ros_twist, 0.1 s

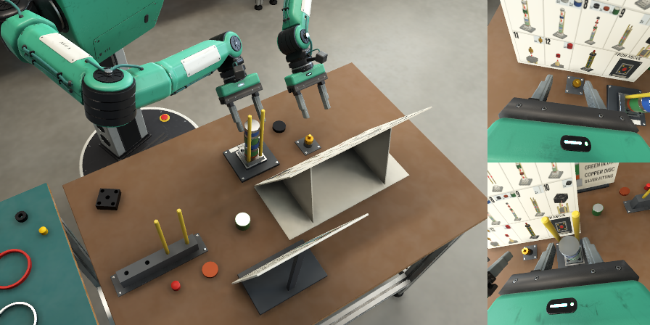R 593 28 170, 66 -24 -71, -34 -94 0, 56. L 678 223 118, 67 -24 -70, -34 -94 0, 64. Camera 1061 -548 1080, -36 42 -83, 76 65 0

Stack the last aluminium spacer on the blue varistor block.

right_twist: {linear: {x: 0.000, y: 0.000, z: 0.000}, angular: {x: 0.00, y: 0.00, z: 0.00}}
right_gripper: {position: 0.056}
left_twist: {linear: {x: 0.000, y: 0.000, z: 0.000}, angular: {x: 0.00, y: 0.00, z: 0.00}}
left_gripper: {position: 0.064}
